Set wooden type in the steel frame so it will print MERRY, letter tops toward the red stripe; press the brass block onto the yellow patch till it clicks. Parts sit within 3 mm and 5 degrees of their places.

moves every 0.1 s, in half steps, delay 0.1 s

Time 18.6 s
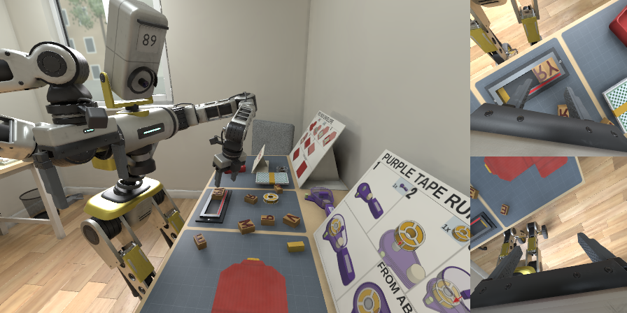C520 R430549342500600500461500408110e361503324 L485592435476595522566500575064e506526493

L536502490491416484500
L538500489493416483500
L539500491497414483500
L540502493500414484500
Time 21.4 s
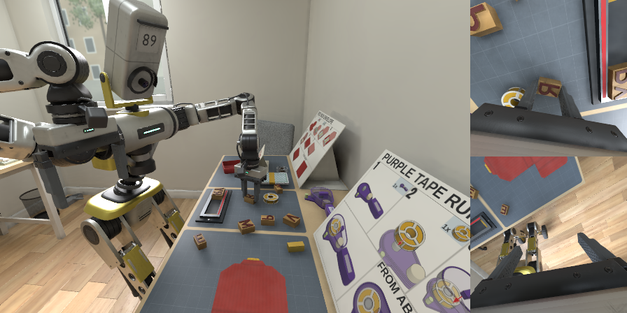C520 R430549342500600500461500408110e361503324 L507608431500600500419500559041e506527499

L495446499500496500500e492468507
L466430497500484500500e490456506
L431434494500470500500e490456499
L400458491500458500500e494464485
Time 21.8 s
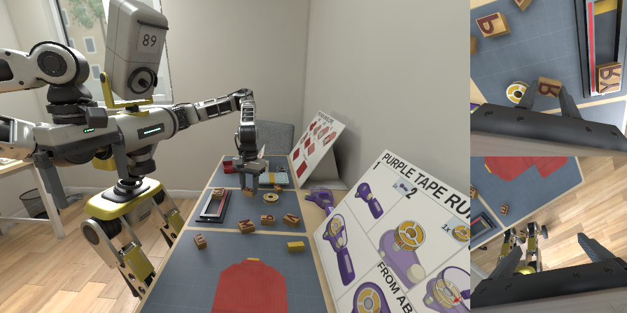C520 R430549342500600500461500408110e361503324 L502596431500600500414501552041e504519500

L385488489501450502500e499472466
L392514489501452502500
L412530492501460502500
L447536496499476503500
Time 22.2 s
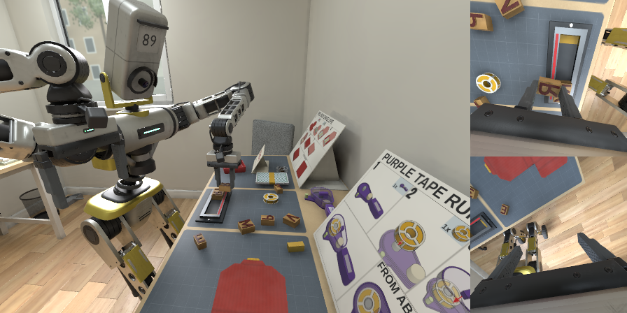C520 R430549342500600500461500408110e361503324 L479595429501600500402500520041e504515490

L478534499498490501500
L496526500
L499516498
hold
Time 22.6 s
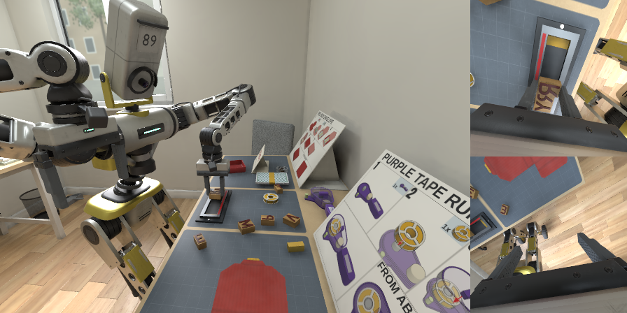C520 R430549342500600500461500408110e361503324 L474601428500600500401500513041e505518487

hold
hold
L501502502
L499506503
L499510503
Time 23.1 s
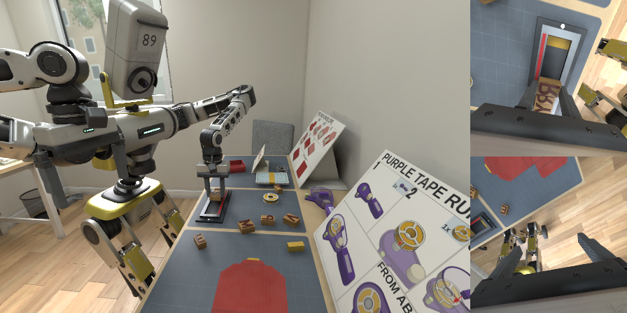C520 R430549342500600500461500408110e361503324 L474602428500600500401500513041e505519487

L499510503
L501510502
L501510502
L499510503
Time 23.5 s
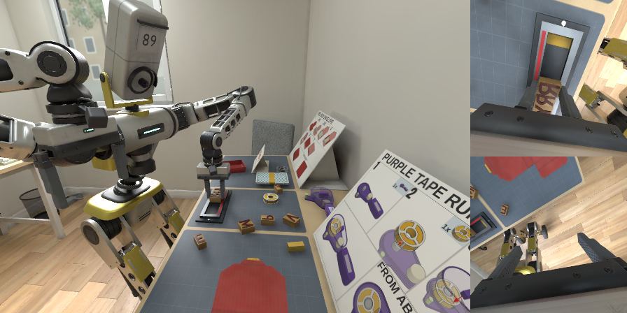C520 R430549342500600500461500408110e361503324 L474605429500600500401500513041e505520487

L500506500
L500504500
hold
hold
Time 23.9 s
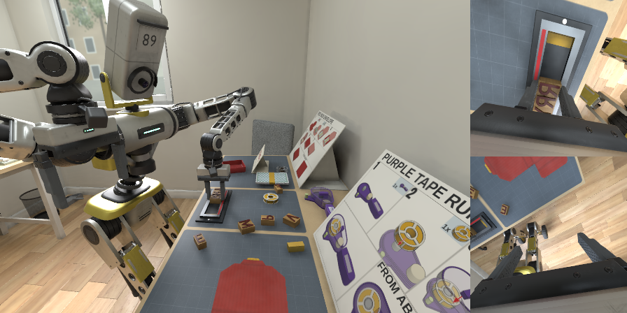C520 R430549342500600500461500408110e361503324 L474606429500600500401500513041e506521487

hold
L500500500500500500517
hold
hold
hold
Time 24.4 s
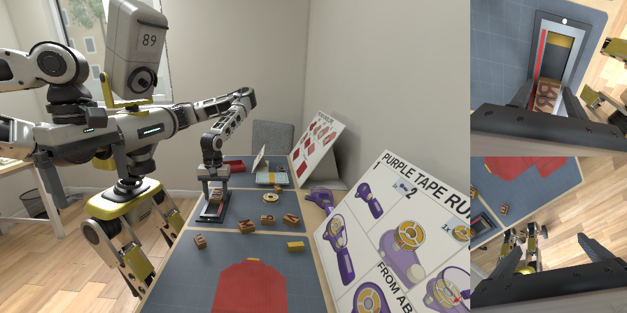C520 R430549342500600500461500408110e361503324 L474606429500600500401500513058e506521487

L499486498500500500506
L500460496
L498444473500514500500
L492444435500534500500e489468446
